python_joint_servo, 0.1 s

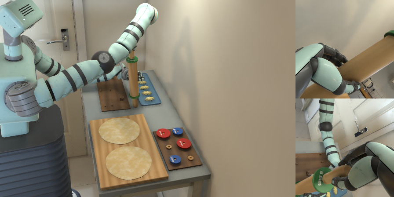R joints 108 13 -32 32 145 -133 -22, 527 59 353, 9 3 -100, -51 86 -2, 23, tips 13 20 105, 18 55 106, 3 56 106. L joints 40 17 -5 69 144 -78 32, 547 70 179, -42 -87 26, -91 42 -7, 39, tips 14 -13 105, 18 -64 105, 3 -64 106. Torso joints 261. Base. Camera 140 -1233 979, 29 78 -56, 94 -33 3
right.servo_j([1.886, 0.220, -0.560, 0.561, 2.535, -2.325, -0.383])
right.gripper.move(0.023)
right.move_thumb(0.013, 0.020, 0.105)
right.move_index(0.018, 0.055, 0.106)
right.move_middle(0.003, 0.056, 0.106)
left.servo_j([0.694, 0.303, -0.095, 1.199, 2.511, -1.356, 0.563])
left.gripper.move(0.039)
left.move_thumb(0.014, -0.013, 0.105)
left.move_index(0.018, -0.064, 0.105)
left.move_middle(0.003, -0.064, 0.106)
torso.move(0.261)
base.move(0.000, 0.000, 0.000)

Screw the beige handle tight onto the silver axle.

right.servo_j([1.888, 0.218, -0.560, 0.552, 2.534, -2.326, -0.387])
right.gripper.move(0.007)
right.move_thumb(0.013, 0.021, 0.105)
right.move_index(0.018, 0.051, 0.106)
right.move_middle(0.003, 0.053, 0.106)
left.servo_j([0.694, 0.305, -0.096, 1.195, 2.510, -1.357, 0.564])
left.gripper.move(0.024)
left.move_thumb(0.015, -0.038, 0.098)
left.move_index(0.017, -0.050, 0.102)
left.move_middle(0.003, -0.055, 0.103)
